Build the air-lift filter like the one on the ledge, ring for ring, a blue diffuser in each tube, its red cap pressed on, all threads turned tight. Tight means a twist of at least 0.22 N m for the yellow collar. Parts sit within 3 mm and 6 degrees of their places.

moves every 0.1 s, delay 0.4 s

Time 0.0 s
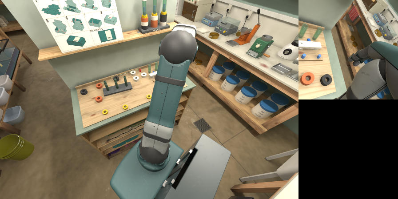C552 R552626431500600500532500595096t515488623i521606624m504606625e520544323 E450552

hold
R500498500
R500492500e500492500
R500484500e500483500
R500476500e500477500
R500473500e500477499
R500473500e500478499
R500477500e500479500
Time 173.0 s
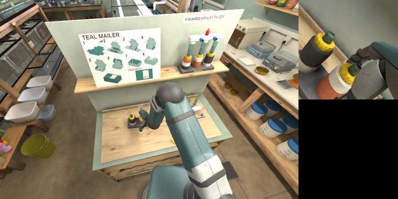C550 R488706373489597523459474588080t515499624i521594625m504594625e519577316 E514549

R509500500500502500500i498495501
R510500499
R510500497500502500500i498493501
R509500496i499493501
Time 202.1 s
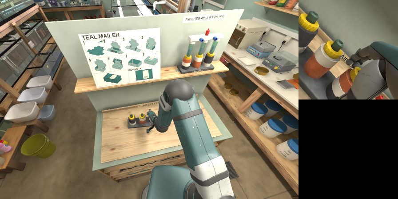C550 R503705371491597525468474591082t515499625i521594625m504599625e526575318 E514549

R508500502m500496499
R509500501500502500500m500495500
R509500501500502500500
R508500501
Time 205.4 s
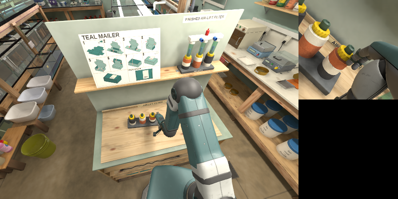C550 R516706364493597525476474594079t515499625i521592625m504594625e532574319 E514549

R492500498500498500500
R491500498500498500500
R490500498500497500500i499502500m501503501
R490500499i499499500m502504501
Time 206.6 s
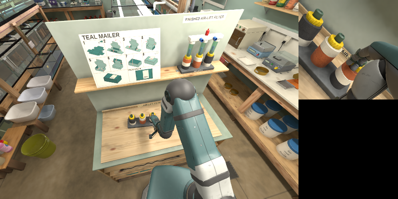C550 R507705362491596525469473591078t515499625i521594626m505590626e526574318 E514549

R498500510500500500500
R499500510m497503500
R500500510
R502500510500501500500m497501500
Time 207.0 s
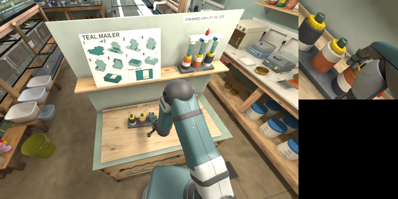C550 R503706365491597524467474591081t515499625i521594626m506596625e525575318 E514549

R504500510m498499500
R505500508500502500500
R505500507m500497500
R506500506500502500500m500496500
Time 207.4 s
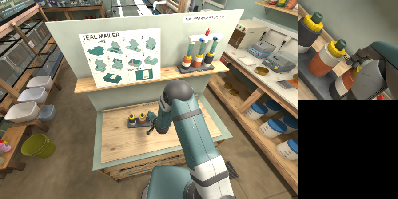C550 R503706369491597525467474591082t515499625i521594626m504598625e525575318 E514549

R508500505500502500500
R508500504500502500500m500496500
R508500503500502500500m500495500
R508500502500502500500
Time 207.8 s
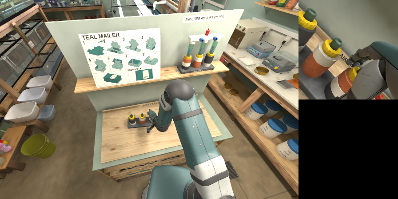C550 R504706373492597525469474591082t515499625i521594626m503598625e527576319 E514549

R508500501500502500500m499495500
R508500501500502500500m499494500
R508499501500502500500
R509499501500502500500m500495500
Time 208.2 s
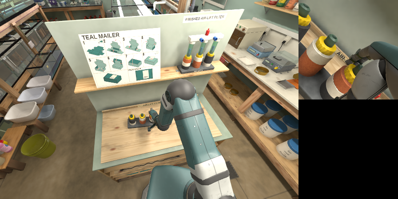C550 R507706374492597525471474592081t515499625i521594626m504597625e528576319 E514549

R509500501500502500500i499497500
R510500500500502500500i499496500
R510500498500502500500i499495500m501501500
R509499497i499494500m501503500
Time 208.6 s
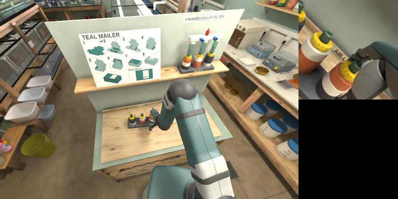C550 R509706375493597525473474593081t515499625i522596625m503594625e530576319 E514549

R509499496500502500500i499493501
R508499494
R508500492i500493501m500501500
R506500491501501500500i500493501
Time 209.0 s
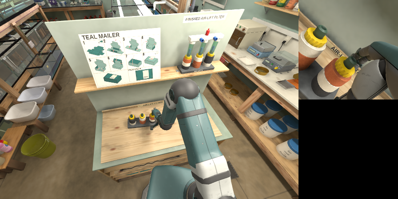C550 R513706375494597525475474593080t515499625i521598625m504591625e532576320 E514549

R505500490i501493501
R503500489i501494501
R502500489
R501501489i502496501
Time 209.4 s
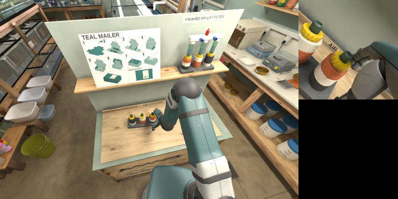C550 R516706374494597525477474594081t515499625i520596625m504594625e533575320 E514549

R499501489i502498501
R498500490
R497499494500499500500i502501500
Ri501502499
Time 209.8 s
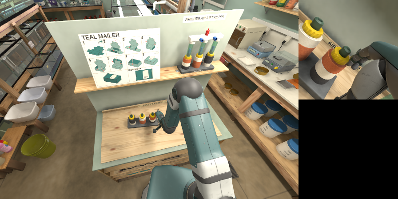C550 R518706370494596526478474594078t515499625i520591625m504594625e533575320 E514549

R499500499i500504499
Ri500506499
hold
R498500497i500506499
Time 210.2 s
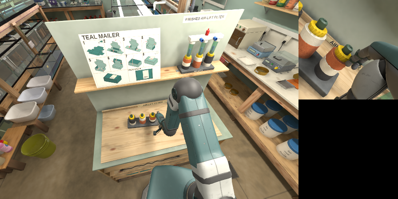C550 R518706367494596526477474594077t515499625i521589626m504594625e533575320 E514549

R496500494500499500500i501507499
R494500493500498500500
R492499494500498500500i502505500
R491499495500498500500
R490500497500497500500
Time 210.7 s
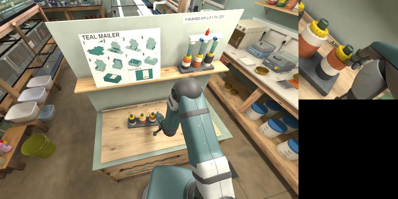C550 R517706366494596525477474594079t515499625i520592625m504594625e533575320 E514549

R490500498i502504499
R491500499500498500500i502504499
R491500499500498500500i502504499
R492500499500498500500
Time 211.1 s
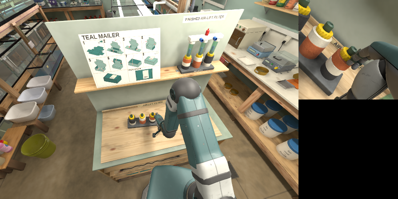C550 R515706363493597525475474593080t515499625i520594626m504594625e531574319 E514549

R491500499500498500500m500502500
R490500499500497500500
R489500500i499498500m501504500
R489500502500497500500i499497501m501505501
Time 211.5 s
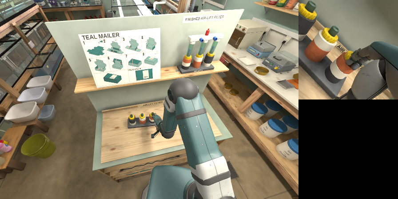C550 R512706362492597525472474593080t515499625i522595625m504593625e529575319 E514549

R490501504i499497501m501506501
R490501505499498500500m501507501
R490501507i499499500m501509500
R491501509499499500500
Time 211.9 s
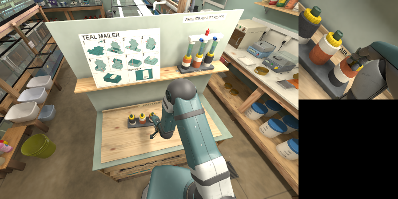C550 R508706362491596525470473592079t515499625i522597625m504591625e527575318 E514549

R494501510500499500500m499509499
R496500510
R497500510m498505499
R498499511
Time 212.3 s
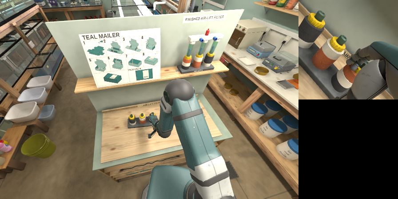C550 R505706363491596525468474591079t515499625i522595626m505591626e526575318 E514549

R500499511500501500500m498502500
R502500510m498500500
R504500509500501500500m498498500
R504500508500502500500m499497500
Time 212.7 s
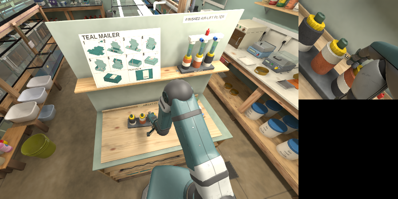C550 R503706366491596525467474591082t515499625i521595626m506598625e525575318 E514549

R505500507m499497500
R507500507500502500500m499497501
R508500506500502500500m499496501
R508500504500502500500
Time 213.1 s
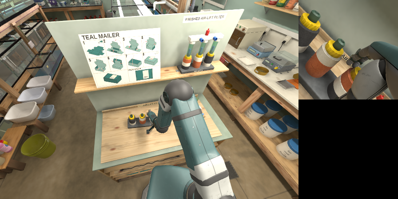C550 R503706371492597525468474591082t515499625i521595626m504599625e526576318 E514549

R508500503500502500500m499496500
R509500502500502500500m499495500
R509500501500502500500
R508500501
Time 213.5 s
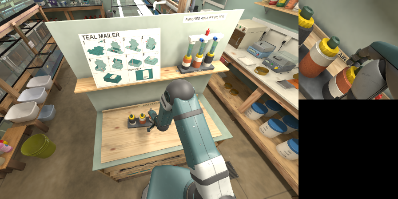C550 R505706373492597525470474592082t515499625i521595626m504597626e527576319 E514549

R508500501500502500500i500499500m500495500
R508500501m500495499
R509500501500502500500i500497500
R509500500500502500500
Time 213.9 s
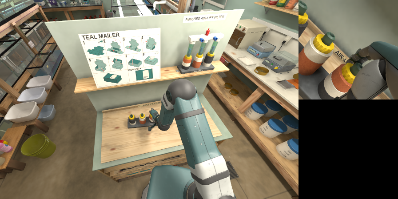C550 R508706374492596525472474592081t515499625i521596625m503596626e529576319 E514549

R509499499500502500500i499496501m501500500
R509499498500502500500i499495501m501503501
R510500496500502500500i498494501
R510500495500502500500i498493501
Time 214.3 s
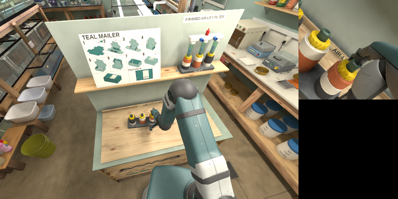C550 R511706375493596525474474593080t515499625i522597625m503591625e531576320 E514549

R509500498i498492501
R505500502500501500500i499491501
R495500506500500500500
R486500508500498500500
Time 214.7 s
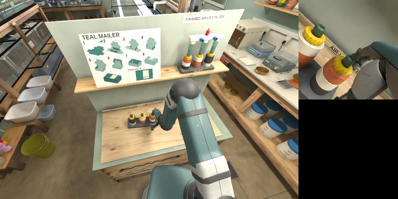C550 R514706375494596526476474593081t515499625i522598625m504593625e532576320 E514549

R481500503500496500500i501499500
R481500497500496500500i502500500
R487499496i502501500
Ri502501500
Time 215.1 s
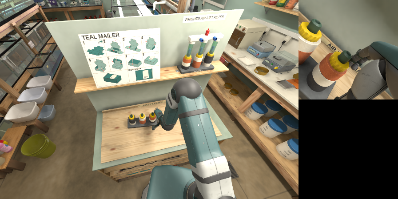C550 R515706376494597525477474594078t515499625i520590626m504594626e532576320 E514549

R499500499
Ri500502500
Ri499502500
Ri499502500
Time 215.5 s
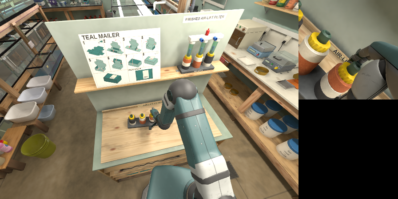C550 R508706376492597525473474593078t515499625i521591626m504594626e529576320 E514549

R500499501500499499500t500511500i500489500m500489500
R500499502499498498500i500489500m500488500
R500498503499497496500t500510500i500489500m500489500
R500498502498495494500t500509500i500505500m500502500
R500497502498493491500t500501500i500499500m500499499
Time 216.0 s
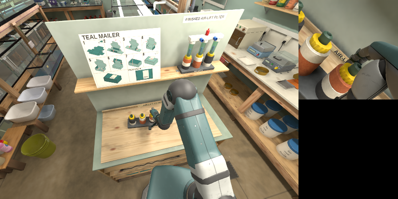C550 R508706376492597525473474593079t515499625i521594626m504594626e529576320 E514549

R499497502497491489500t501510499i500492499m500496498
R498497503498489488500t502523496i499479498m500488498
R497497503498488487500t503533492i499475496m500486498
R497497502499487487500t502526493
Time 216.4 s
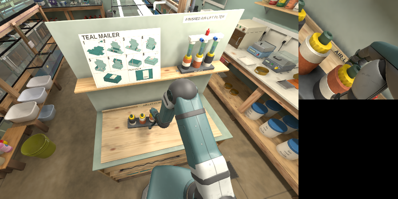C550 R508705377497597523467477592060t515511625i521586626m504585626e529575319 E514549

R497497502500486487500t500522494i500479496m500488498
R497498502500486488500t498514497i500485498m500492499
R497499502501488489500t499502500i500491499m500495500
R497499501501490492500t498496501i500497500m500499500
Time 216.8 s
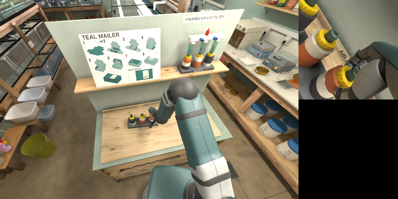C550 R508704378510597521451487586042t517522624i521580625m504579624e529573317 E514549

R498499500501493494500t498496500i501499500m500501500
R499499500501496497500t498496500i501500500
R499500500t498495500i501502500m500502500
Rt499496500
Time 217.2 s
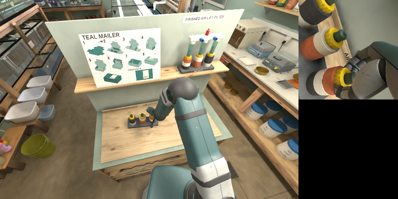C550 R507703380523594524434497575036t517524624i520576625m504574625e528572316 E514549

Rt499498500i500501500
Ri500501500m500501500
Rt500505500i500496500m500495500
hold
